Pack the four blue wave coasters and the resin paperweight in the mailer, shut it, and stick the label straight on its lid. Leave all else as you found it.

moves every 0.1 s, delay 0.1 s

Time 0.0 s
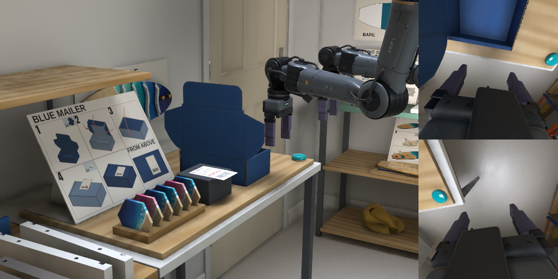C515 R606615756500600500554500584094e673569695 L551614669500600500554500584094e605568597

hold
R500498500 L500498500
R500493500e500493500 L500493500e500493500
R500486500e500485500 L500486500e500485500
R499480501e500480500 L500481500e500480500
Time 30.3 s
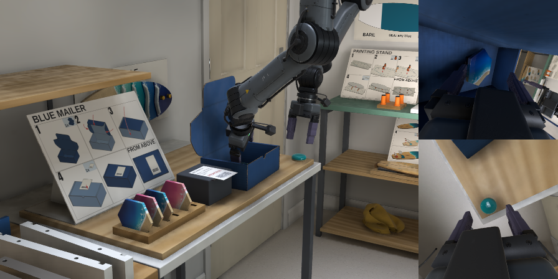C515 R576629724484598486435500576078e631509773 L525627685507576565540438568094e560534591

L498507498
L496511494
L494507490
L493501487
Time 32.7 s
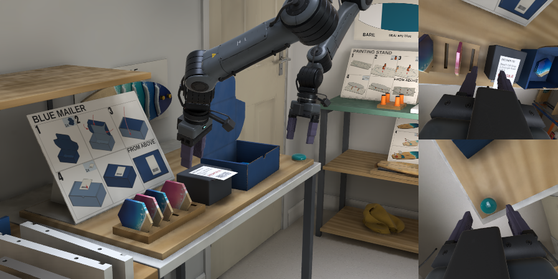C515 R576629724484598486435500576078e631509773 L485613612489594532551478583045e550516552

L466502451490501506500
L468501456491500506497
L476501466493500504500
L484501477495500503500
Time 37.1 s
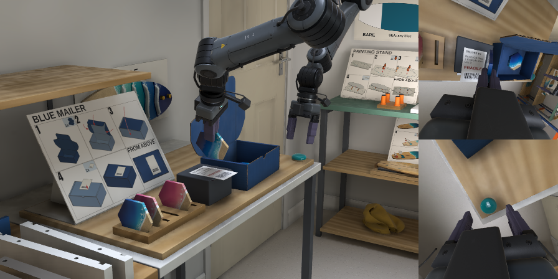C515 R576629724484598486435500576078e630509773 L502602638498588547547460578007e555519555

L525504553510499495500
L522504549509500495500
L519503544508500495500
L514502534506499496500
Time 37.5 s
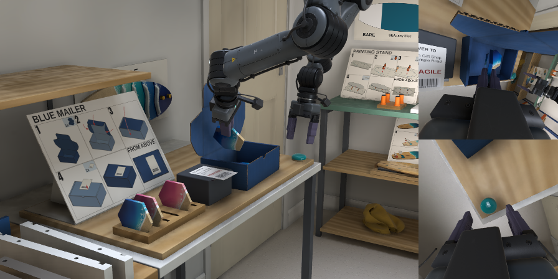C515 R576629724484598486435500576078e630509773 L513604661504580559542445572007e559526567

L509501523504499498500
L504500511502500499500
hold
L500500500
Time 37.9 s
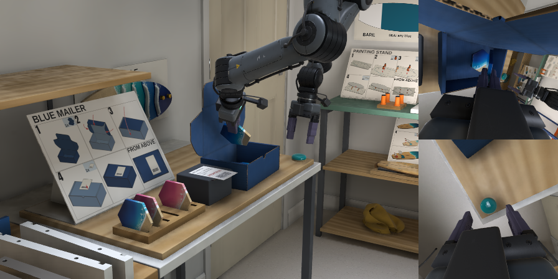C515 R576629724484598486435500576078e631509773 L518605672507576564540439568007e560529573

hold
L501501501
L504510507
L508520513
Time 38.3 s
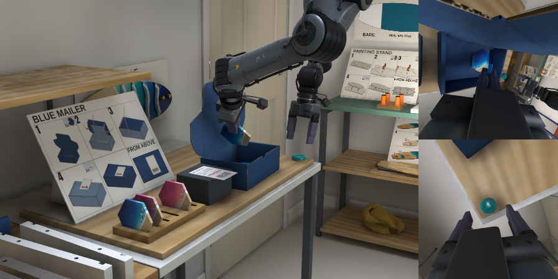C515 R576629724484598486435500576078e631509773 L518606672507576564540439568007e560529573

L511526518
L513529520
L511527518
L508522515
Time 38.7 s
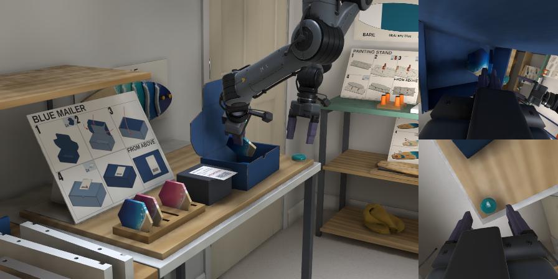C515 R576629724484598486435500576078e631509773 L523618681508576565539438568007e561532582

L506518511
L505514508500500500540
L503508504500500500540
L501502501500500500540
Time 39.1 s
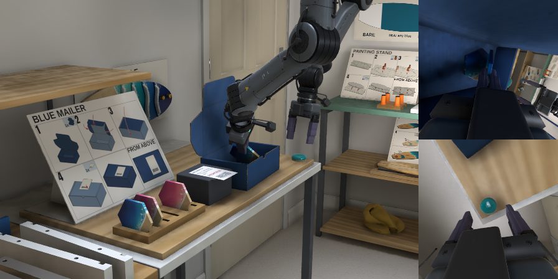C515 R576629724484598486435500576078e630509773 L526625685508576565540438568007e560533589

L500500500500500500540
L500500499500500500540
L500500500500500500540
L500500500500500500540
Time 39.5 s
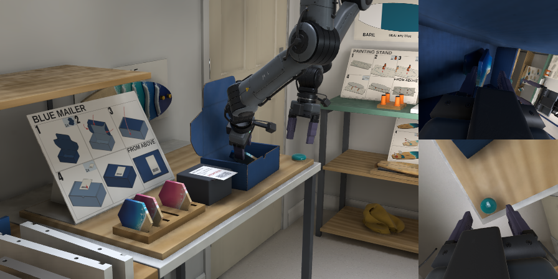C515 R576629724484598486435500576078e630509773 L526626685508576565540438568047e560533589

L500500500500500500540
L499500500500500500540
hold
L500499500
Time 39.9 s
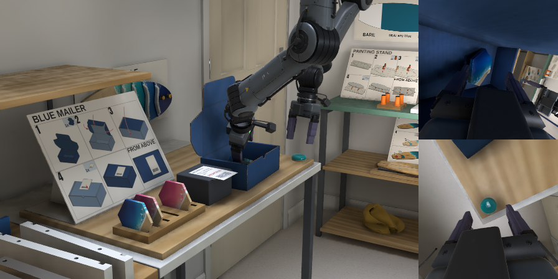C515 R576629724484598486435500576078e630509773 L526626685508576564540438568090e560533589

hold
L500501499
L498507497
L496512494
